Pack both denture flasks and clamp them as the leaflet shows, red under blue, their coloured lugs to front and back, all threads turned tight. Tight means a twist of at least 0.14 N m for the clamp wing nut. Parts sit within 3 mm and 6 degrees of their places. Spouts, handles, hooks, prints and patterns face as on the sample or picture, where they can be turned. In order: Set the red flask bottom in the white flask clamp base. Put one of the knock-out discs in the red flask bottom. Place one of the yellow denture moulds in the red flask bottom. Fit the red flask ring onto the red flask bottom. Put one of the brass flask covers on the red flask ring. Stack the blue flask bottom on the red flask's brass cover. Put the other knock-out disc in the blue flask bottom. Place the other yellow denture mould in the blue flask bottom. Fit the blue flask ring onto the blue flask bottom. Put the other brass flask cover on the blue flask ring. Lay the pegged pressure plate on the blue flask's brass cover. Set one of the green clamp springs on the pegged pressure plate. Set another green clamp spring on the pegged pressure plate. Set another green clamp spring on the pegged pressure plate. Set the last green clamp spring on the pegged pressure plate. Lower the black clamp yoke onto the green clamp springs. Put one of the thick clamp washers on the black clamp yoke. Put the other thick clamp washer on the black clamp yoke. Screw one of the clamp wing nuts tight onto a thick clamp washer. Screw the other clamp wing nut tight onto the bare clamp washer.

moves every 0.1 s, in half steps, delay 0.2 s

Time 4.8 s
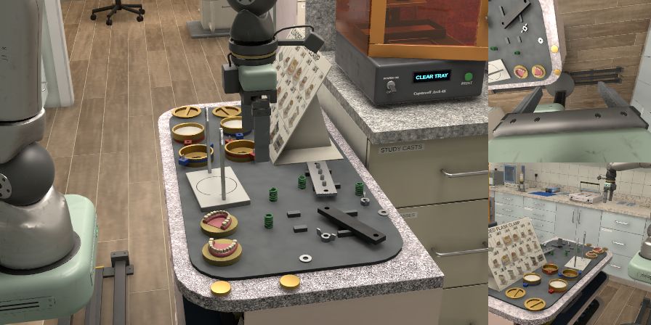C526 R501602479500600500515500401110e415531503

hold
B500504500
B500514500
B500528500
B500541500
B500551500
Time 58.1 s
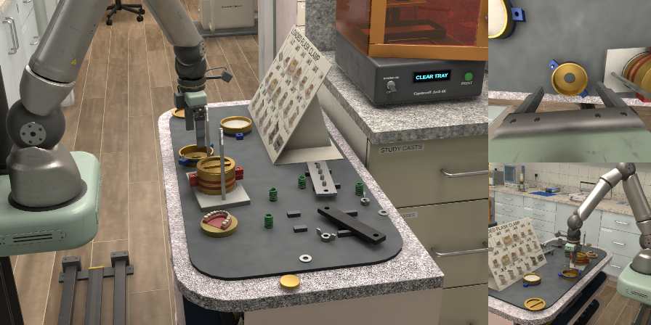C526 R465666632500600500530500405104e435542577

R502530500
R502540498
R500544500
R500542500
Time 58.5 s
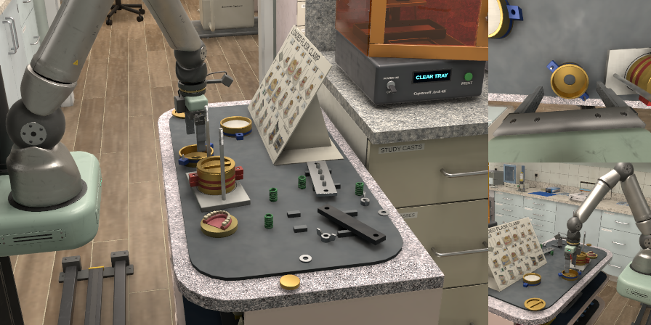C526 R465671632500600500530500405104e439545579

R500530500
R500520500
hold
R500502500
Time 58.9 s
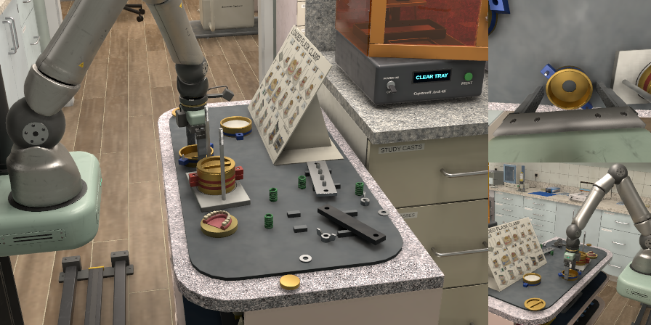C526 R465679632500600500530500405104e443548583

hold
R500500500500500500474
hold
hold
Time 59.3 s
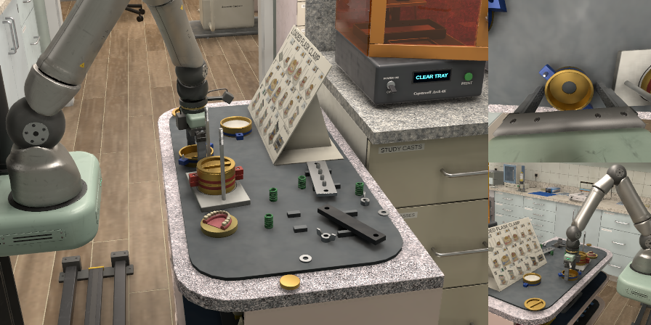C526 R465680632500600500530500405095e443548583

hold
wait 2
R500484500
R500466500500504500500
R500440498500512500500
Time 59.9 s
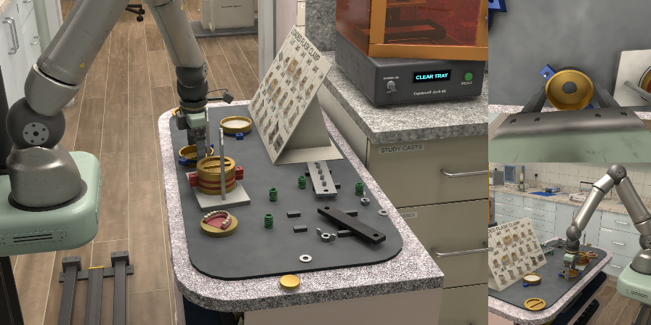C526 R465679632500600500530500405087e442548582

R498416492500518500500
R491404478500524500500
R483408463500526500500
R478426445500526500500
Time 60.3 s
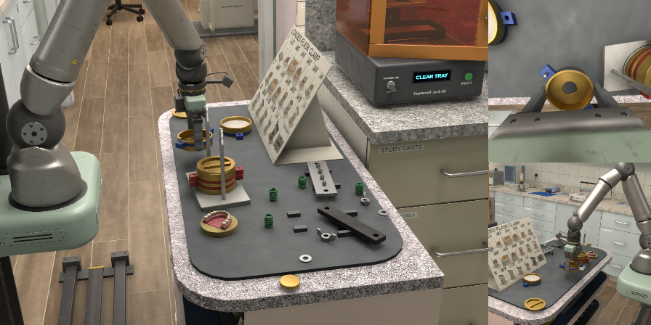C526 R464663629500600500517500402088e430539576

R471446427500526500500
R465470413500528500500
R466486407500528500500
R470494405498526500500
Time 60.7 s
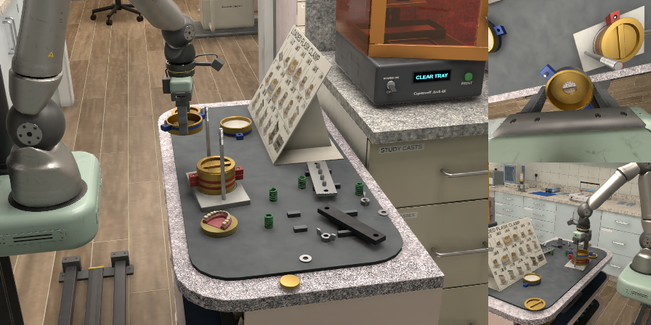C526 R458651614500600500497500400088e408532569

R476496405498526500500
R491498412500524500500
R509496420500522500500
R536496445498522500500
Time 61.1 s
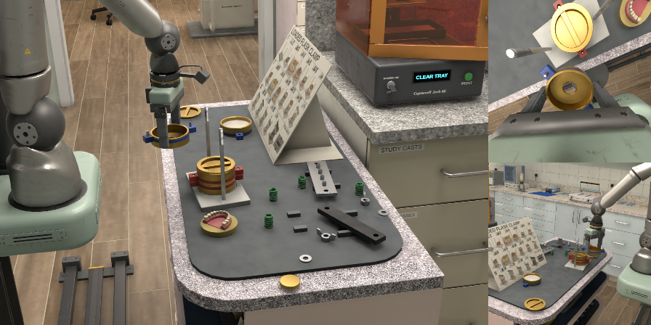C526 R454651593500600500477500403088e393530568

R561496472498520500500
R584500499500514500500
R592504514500510500500
R579520519500506500500
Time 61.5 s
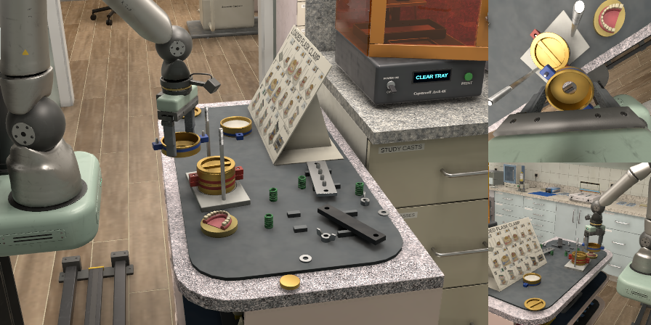C526 R466651586500600500463500407088e403531565

R559534516
R534534511e562518488
R514526507
R502514502
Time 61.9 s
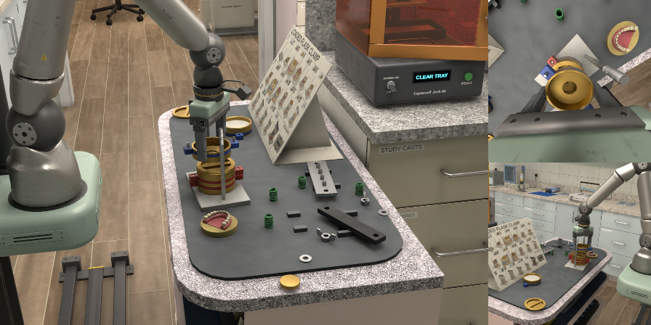C526 R479658590499600500461500408088e421535563

hold
hold
hold
hold
R500498500
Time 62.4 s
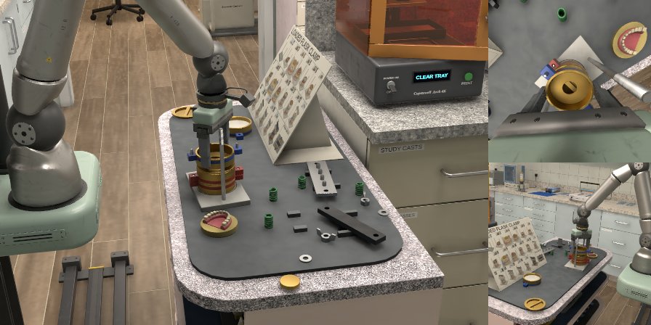C526 R480660590500600500461500408088e424536562

R500502500500498500500
R500502500
R500502500
R500502500
R500502500
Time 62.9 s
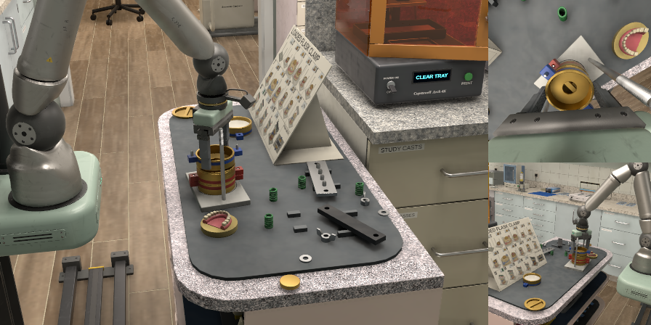C526 R480661590500600500462500408088e425536562

hold
hold
R500502500500500500510
hold
